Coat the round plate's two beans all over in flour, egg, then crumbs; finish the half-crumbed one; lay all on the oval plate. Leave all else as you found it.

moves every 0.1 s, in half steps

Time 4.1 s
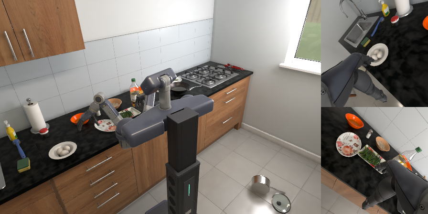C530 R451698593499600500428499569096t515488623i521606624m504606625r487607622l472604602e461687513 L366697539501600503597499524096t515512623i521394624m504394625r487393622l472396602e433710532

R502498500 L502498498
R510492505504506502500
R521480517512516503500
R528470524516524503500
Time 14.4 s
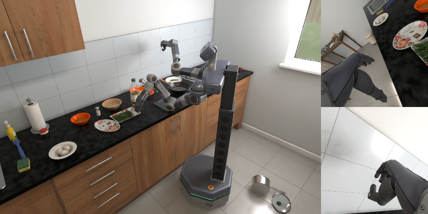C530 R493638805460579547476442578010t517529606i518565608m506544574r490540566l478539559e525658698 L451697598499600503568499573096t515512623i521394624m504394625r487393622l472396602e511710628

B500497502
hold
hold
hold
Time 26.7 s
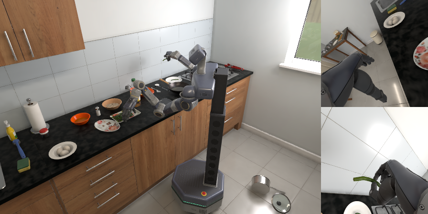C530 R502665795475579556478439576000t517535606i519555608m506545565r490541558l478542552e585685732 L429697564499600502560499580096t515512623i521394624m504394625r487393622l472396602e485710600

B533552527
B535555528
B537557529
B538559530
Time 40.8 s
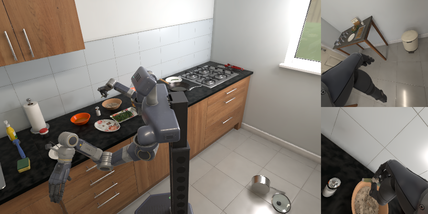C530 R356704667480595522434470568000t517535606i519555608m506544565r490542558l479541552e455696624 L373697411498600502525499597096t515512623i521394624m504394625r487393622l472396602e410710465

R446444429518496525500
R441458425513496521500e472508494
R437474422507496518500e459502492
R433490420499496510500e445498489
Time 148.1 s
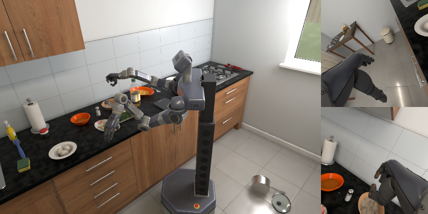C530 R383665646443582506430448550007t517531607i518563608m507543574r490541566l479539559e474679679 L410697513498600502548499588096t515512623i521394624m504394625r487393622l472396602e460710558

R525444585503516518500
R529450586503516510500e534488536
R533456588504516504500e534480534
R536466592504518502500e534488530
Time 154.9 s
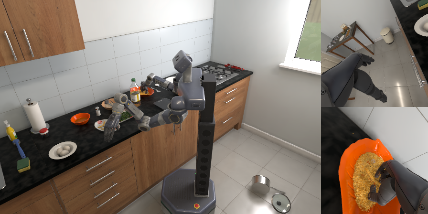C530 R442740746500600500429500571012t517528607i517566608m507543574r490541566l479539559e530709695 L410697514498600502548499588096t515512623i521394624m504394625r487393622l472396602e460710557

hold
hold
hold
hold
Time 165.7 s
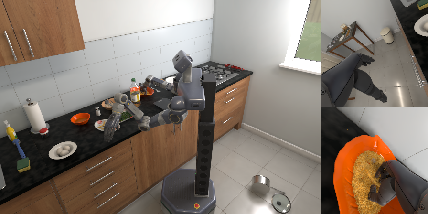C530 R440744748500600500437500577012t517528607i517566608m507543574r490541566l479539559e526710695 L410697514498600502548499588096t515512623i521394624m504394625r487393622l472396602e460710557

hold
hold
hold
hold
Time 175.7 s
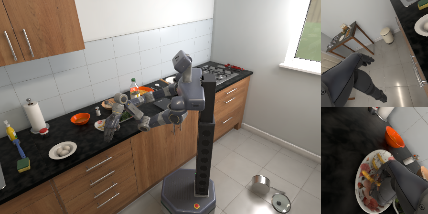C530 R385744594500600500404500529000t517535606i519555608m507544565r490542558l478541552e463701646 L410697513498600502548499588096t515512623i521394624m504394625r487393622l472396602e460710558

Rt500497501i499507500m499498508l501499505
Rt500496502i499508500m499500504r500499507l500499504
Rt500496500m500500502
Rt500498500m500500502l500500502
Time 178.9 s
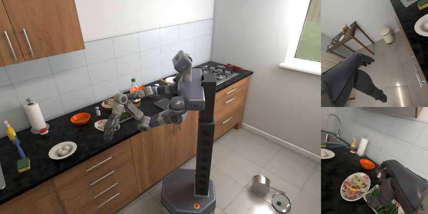C530 R415697601449585487417455532042t515508618i515586618m506544574r490540566l478540559e473700669 L410697513498600502548499588096t515512623i521394624m504394625r487393622l472396602e460710558

hold
hold
hold
hold
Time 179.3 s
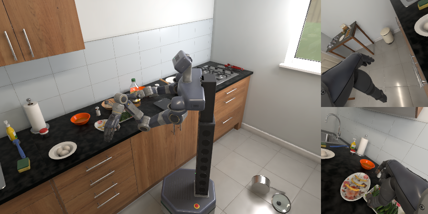C530 R415697601449585487417455532042t515508618i515586618m506544574r490540566l478540559e473700669 L410697513498600502548499588096t515512623i521394624m504394625r487393622l472396602e460710558

hold
hold
hold
hold
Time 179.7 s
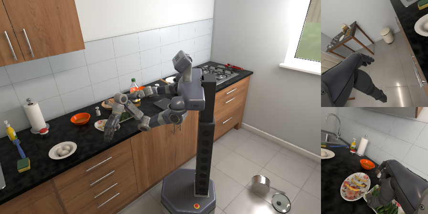C530 R415697601449585487417455532042t515508618i515586618m506544574r490540566l478540559e473700669 L410697513498600502548499588096t515512623i521394624m504394625r487393622l472396602e460710558

hold
hold
hold
hold
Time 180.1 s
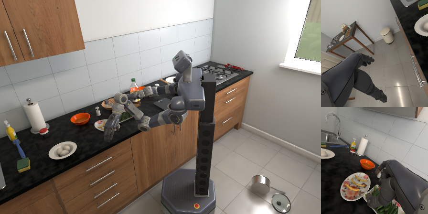C530 R415697601449585487417455532042t515508618i515586618m506544574r490540566l478540559e473700669 L410697513498600502548499588096t515512623i521394624m504394625r487393622l472396602e460710558

done
